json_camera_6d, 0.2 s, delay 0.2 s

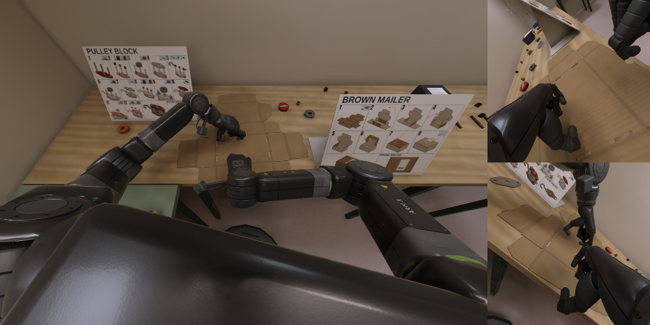R -32 43 586, -1 41 91, -11 -91 40, 29, tips 16 17 107, 16 78 108, 6 44 75, -10 40 66, -22 39 60. L -55 -94 707, 0 51 86, -100 8 -5, 29, tips 16 -16 107, 16 -78 107, 6 -44 74, -10 -40 66, -21 -39 59. Base. Head 14 59. Camera 595, 0 -50 -86
{"right": {"position": [-0.032, 0.043, 0.586], "rotation": [-0.993, 0.098, -0.059, -0.113, -0.907, 0.404], "gripper": 0.029, "thumb": [0.016, 0.017, 0.107], "index": [0.016, 0.078, 0.108], "middle": [0.006, 0.044, 0.075], "ring": [-0.010, 0.040, 0.066], "little": [-0.022, 0.039, 0.060]}, "left": {"position": [-0.055, -0.094, 0.707], "rotation": [0.090, 0.857, -0.507, -0.996, 0.077, -0.046], "gripper": 0.029, "thumb": [0.016, -0.016, 0.107], "index": [0.016, -0.078, 0.107], "middle": [0.006, -0.044, 0.074], "ring": [-0.010, -0.040, 0.066], "little": [-0.021, -0.039, 0.059]}, "base": [0.000, 0.000, 0.000], "head": [0.238, 1.038]}

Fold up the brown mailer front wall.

{"right": {"position": [-0.036, 0.077, 0.595], "rotation": [-0.995, -0.087, 0.048, 0.099, -0.913, 0.396], "gripper": 0.029, "thumb": [0.016, 0.017, 0.107], "index": [0.015, 0.078, 0.108], "middle": [0.006, 0.044, 0.075], "ring": [-0.010, 0.040, 0.067], "little": [-0.022, 0.039, 0.060]}, "left": {"position": [-0.055, -0.094, 0.706], "rotation": [0.090, 0.857, -0.507, -0.996, 0.077, -0.047], "gripper": 0.030, "thumb": [0.016, -0.016, 0.107], "index": [0.016, -0.077, 0.107], "middle": [0.006, -0.044, 0.074], "ring": [-0.010, -0.040, 0.066], "little": [-0.021, -0.039, 0.060]}, "base": [0.000, 0.000, 0.000], "head": [0.238, 1.036]}
